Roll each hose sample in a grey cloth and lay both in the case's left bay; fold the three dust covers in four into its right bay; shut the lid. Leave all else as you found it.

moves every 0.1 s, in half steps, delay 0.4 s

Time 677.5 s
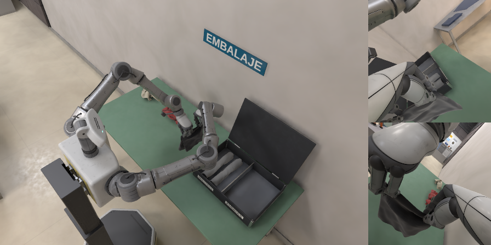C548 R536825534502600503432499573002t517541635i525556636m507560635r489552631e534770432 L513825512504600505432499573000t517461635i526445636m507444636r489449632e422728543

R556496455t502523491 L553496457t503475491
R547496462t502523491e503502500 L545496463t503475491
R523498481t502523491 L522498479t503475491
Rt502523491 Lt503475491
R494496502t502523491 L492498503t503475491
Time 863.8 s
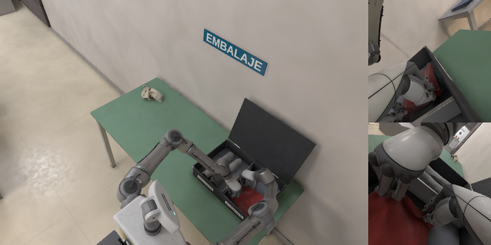C548 R607889464507600497432507573000t517542635i529552635m508556636r489551631e596803374 L586889444510599500432507573000t517460635i524446636m509445637r489449632e490799482

Rt499491500i499512499m500511500r500506500 Li501490499r500494499
Rt499497500i499503499m500511501 Lt499504500i501497499m500499499
Rm500510502r500503500 L497498500t500501500
Ri500497500m500510502 Lt500499500
Rt500501500m500510502 Li500501500
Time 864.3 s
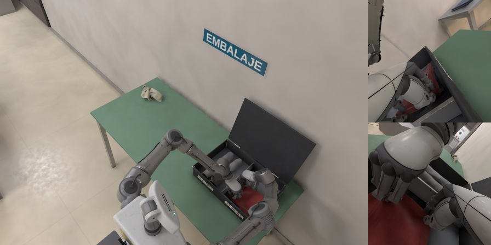C548 R608889463507600497432507573012t516536634i525567636m506561634r489563631e597804374 L586889444510599500432507573014t516464634i525434636m506433636r489436631e490799482

Rm500511502
hold
Rm500511503
hold
Rm499511503
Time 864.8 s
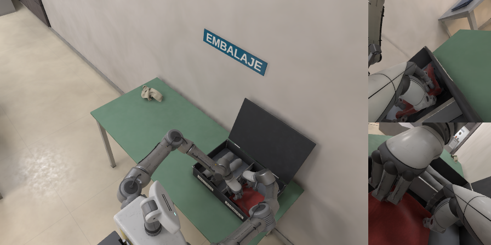C548 R609889463507600498432507573015t516534634i525567635m507565634r489567631e597804373 L586889444510600500432507573016t516465635i525434635m507433635r489433631e490799482

L496498501
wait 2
R488480511500500500500t500499500i500501500m500511501r500501500 L496488501501500502500t500501500i500499501m500499501r500499500
R485468513 L494476502m500499501
R482460515501500502500m500512501 L494470502501500502500m500499500e500480500
R480458514t500498500i500502500m500513501r500502500 L493466500501500502500t500501500i500499500r500499500
R489452505501500502500t499497500i500503500m500513501r500503500 L498454497504500502500t499503500i500497500m500497500r500497500
R496440498502500503500 L501440494505500504500m500497500
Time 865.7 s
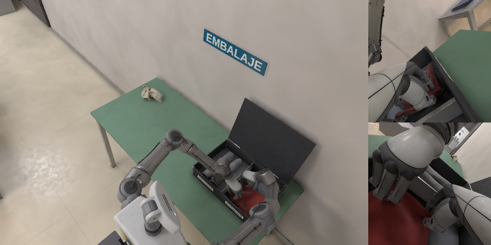C548 R609887463507600498432506573017t516534634i525567635m506566635r489568631e597802373 L586886444509600500432506573017t516466635i525433636m507432636r488432631e490797482

R500430493503500505500m500504501 L503430493506500505500e510456493
R500426490505500504500t499497500i500504500m500496499r500503500 L501428492i500500499m500500499e507454493
R499418488t499494500i500506500m500496499r500506500 L499420488502500503500t500503500i500497500m500497500r500497500e501454494
R495412486i500506500 L496412488t499506500i500494500m500494500r500493500e493456497
R492408486 L494408487r500494500e489456498
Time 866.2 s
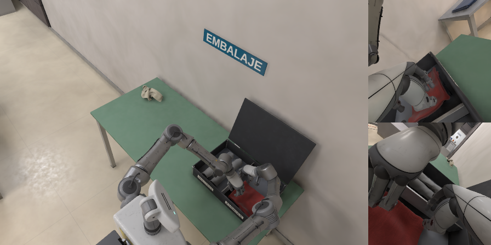C548 R607872465504600501432502573029t515531634i525570635m506581636r489571631e600792371 L586873444506600504432501573023t515469635i525430636m507429636r488429631e490785482

R494414487e497446492 L492414489e490460497
R494446492 L496446491
R497482495 L498482497
hold
R500500500
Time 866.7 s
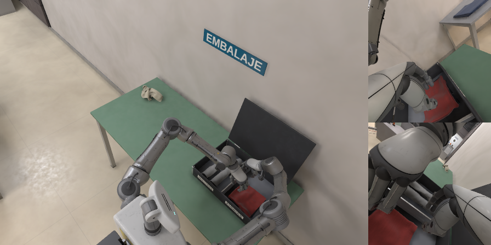C548 R606849462503600503432500573036t514525634i525577635m506577635r489577631e602775365 L586850441505600505432500573034t514475635i525424636m507424635r488423631e487770481

hold
hold
R495496496 L497496495
R495496496
hold
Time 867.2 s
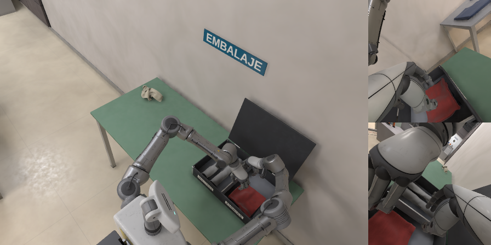C548 R606847462503600502432500573036t514525634i525577635m506577635r489577631e602773364 L586848441505600505432500573035t514475635i525424636m507424635r488423631e487769481

hold
hold
L498498497
R498498497501508502500t499497500i500503500m500503500r500503500 L495498503499500498500t500502500i500498500m500498500r500498500
R497498492503520505500t499496500i500504500m500504500r500504500 L489496515498498497500t499504500i500495500m500496500r500496500
R497496490506528505500 L483496524495494496500
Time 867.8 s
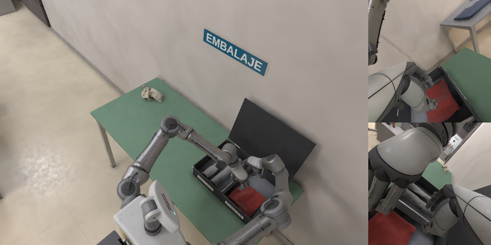C548 R606847462503600502432500573036t514525634i525577635m506577635r489577631e602773364 L586848441505600505432500573035t514475635i525424636m507424635r488423631e487769481

R496496488506532505500 L480496527495494496500
R496496488505532504500 L478496525495496496500
R497498490507532503500 L480496527495494496500
R497498490508532504500 L482498527493494497500
R497498490506530505500 L482496527493496497500e476512512
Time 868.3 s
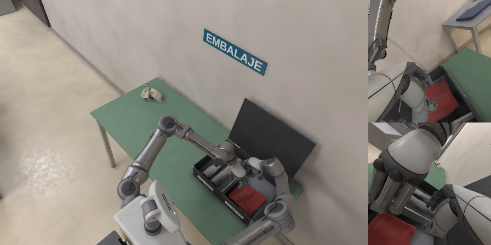C548 R606847460500600505447495585043t514521634i525581635m506581635r489581631e605770357 L583847445507600502430504571043t514478635i525419636m507420635r488419631e482771484

R499498488506530505500 L481496525495496496500e478510511
R497496490506532505500 L481496525495494496500
R491498491507530503500 L481498525495494496500
R486500498506530501500 L481496525495496496500
R483500500506530498500 L480496527495496496500
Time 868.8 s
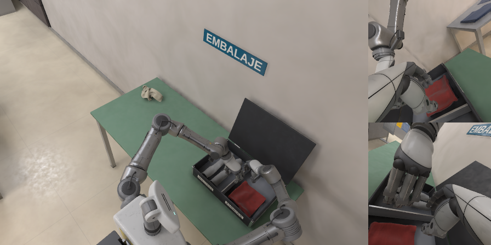C548 R606847458498599511475488596044t514521634i525581635m506581635r489581631e607765349 L579846453511599497427510567043t514479635i525419636m507420635r488419631e474773488

R480500502506530498500 L481498525495494496500
R480500502506530498500 L481496525495494496500
R480500502506528498500 L481496525495494496500
R481500501506528498500 L482496527495494496500
R481500501506530498500 L483498524495496496500e480516507
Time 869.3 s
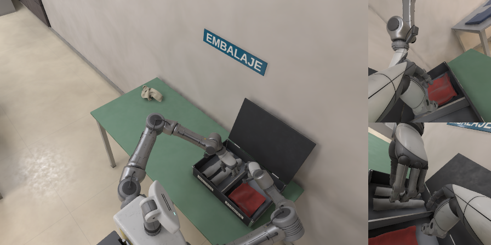C548 R603847458501598518505482598044t514521634i525581635m506581635r489581631e604756349 L574846460515599492424516563043t514479635i525419636m507420635r488419631e465776491

R481500501506530498500e475486535 L481496525495496496500e480512507
R481502501506530498500e482498530 L483496524495494496500
R486502500503524498500e487502524 L487496519496496498500
Re495504513
R498498497502502499500
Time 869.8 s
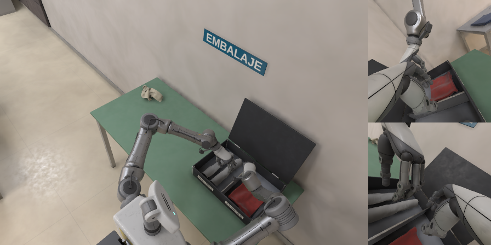C548 R598847459507597522532476592044t514521634i525581635m506581635r489581631e597749356 L569845467519597488422522558043t514479635i525419636m507420635r488419631e457779493

hold
R500498497
hold
hold
R502500499
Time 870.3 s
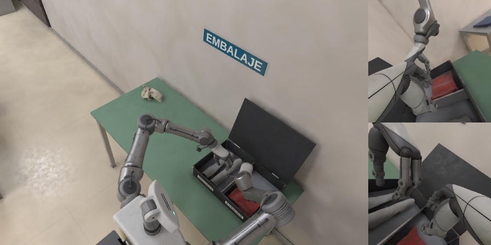C548 R596848459511597523541474587044t514521634i525581635m506581635r489581631e596749358 L568845470520597486421524556043t514479635i525419636m507420635r488419631e455780494

L500498497
hold
hold
hold
L499500498
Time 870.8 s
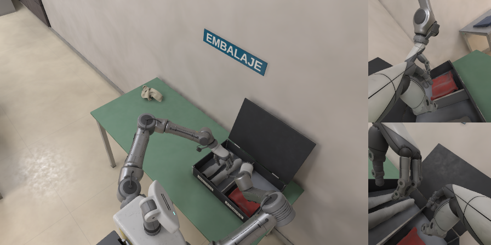C548 R597848459511597523541474587044t514521634i525581635m506581635r489581631e596749359 L568845470520597486421524556043t514479635i525419636m507420635r488419631e455780494

L497502502500496503500e506512501
L492508506500492507500e497518502
L486514515501488512500e498528504
R499498498 L482522523503482518500e495532503
L479524532504476519500e491538504
L476526542505468521500e483546504
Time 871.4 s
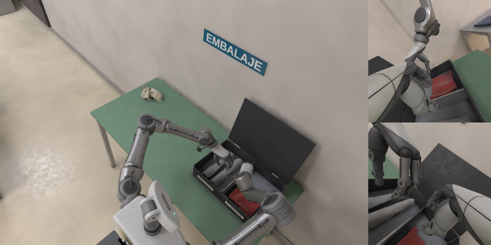C548 R597848459511597523541474587044t514521634i525581635m506581635r489581631e596749358 L567846471518598487419522554043t514479635i525419636m507420635r488419631e454781494

L475524552507458520500e482550505
Re501506504 L476520559510450517500e478552503
L477512565511442512500e478552501
L476506571513436505500e470552499
L476498573513434498500e469550498
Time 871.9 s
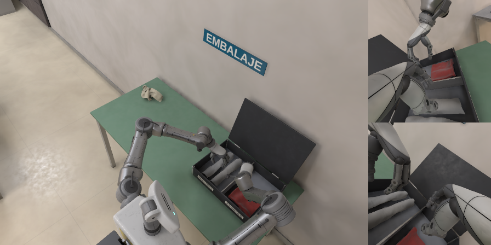C548 R597848459511597523541474587044t514521634i525581635m506581635r489581631e596749359 L561853482502600492405504530043t514479635i525419636m507420635r488419631e449792495

L476488571513434491500e470548496
L477480568511438485500e477546495
L478476559512444482500
L480474551511450480500
L482476540509460481500
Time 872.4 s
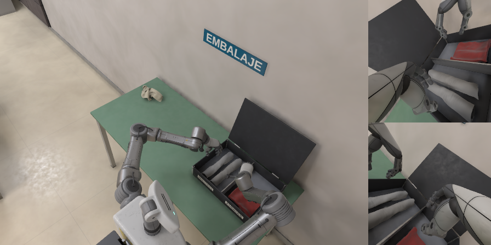C548 R597848460511597523541474587044t514521634i525581635m506581635r489581631e596749359 L554854503501600502404501471043t514479635i525419636m507420635r488419631e440804495

L485480528507472485500
L492488513504484492500
L497492502
hold
hold
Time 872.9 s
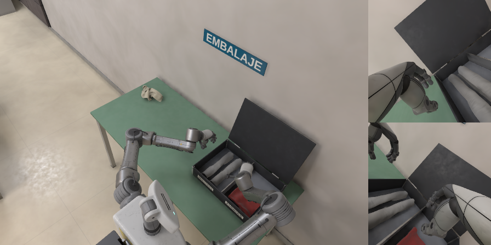C548 R597848460511597523541474587044t514521634i525581635m506581635r489581631e596749359 L549848517514598513426519435043t514479635i525419636m507420635r488419631e434812494

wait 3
B500502500
B500507500
B500512500
B500517500
B500522500
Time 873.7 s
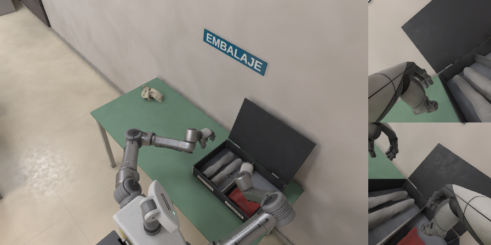C548 R597848460511597523541474587044t514521634i525581635m506581635r489581631e596749359 L549848517515598514428520433043t514479635i525419636m507420635r488419631e433812494

B500527500
B500531500
B500535500
B500540500
B500544500
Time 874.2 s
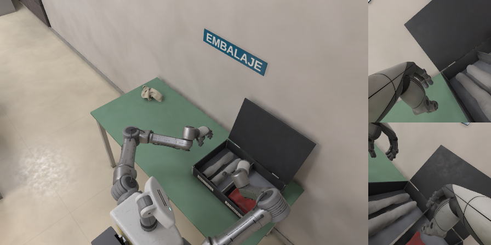C548 R591848466511597524541474587044t514521634i525581635m506581635r489581631e589749366 L543848524515598514428520433043t514479635i525419636m507420635r488419631e426812501

B500549500
B500552500
B500555500
B500558501
B500561501
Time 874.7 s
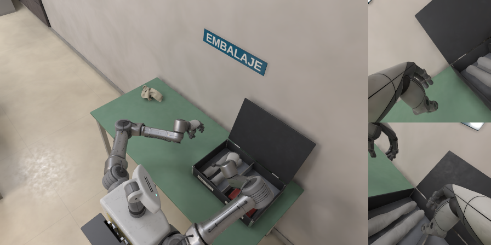C548 R576848481511597524541474587044t514521634i525581635m506581635r489581631e573749383 L528848539515598514428520433043t514479635i525419636m507420635r488419631e411812518

B500564500
B500565500
B500567500
B500569500
B500570500
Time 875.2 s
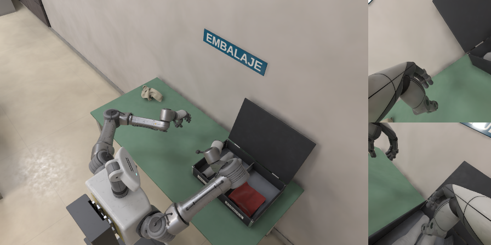C548 R554848505511597524541474587044t514521634i525581635m506581635r489581631e551749406 L506848562515598514428520433043t514479635i525419636m507420635r488419631e388812541

B500570501
B500571501
B500571500
B500571500
B500570500
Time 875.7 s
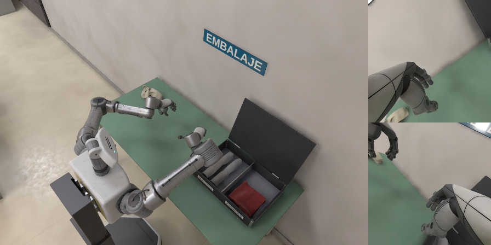C548 R528848532511597523541474587044t514521634i525581635m506581635r489581631e525749434 L480848590515598514428520433043t514479635i525419636m507420635r488419631e361812569

B500568500
B500567500
B500565500
B500563500
B500560500
